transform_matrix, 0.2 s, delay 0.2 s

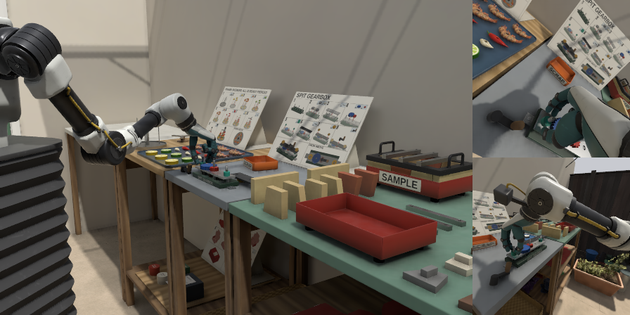R 611 -302 57, 0 0 -100, 80 -59 0, 28, tips 15 25 124, 23 68 125, 6 68 125, -10 40 66, -21 39 60. Base. Camera -785 -1014 386, 90 38 -20, 38 -92 -1
matrix: 0.594 0.805 0.001 0.611 0.805 -0.594 0.001 -0.302 0.002 0.001 -1.000 0.057; gripper: 0.028; thumb: 0.015 0.025 0.124; index: 0.023 0.068 0.125; middle: 0.006 0.068 0.125; ring: -0.010 0.040 0.066; little: -0.021 0.039 0.060
base: 0.000 0.000 0.000

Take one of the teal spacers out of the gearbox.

matrix: 0.594 0.805 0.003 0.612 0.805 -0.594 0.001 -0.301 0.002 0.002 -1.000 0.053; gripper: 0.015; thumb: 0.015 0.032 0.124; index: 0.023 0.062 0.125; middle: 0.006 0.061 0.125
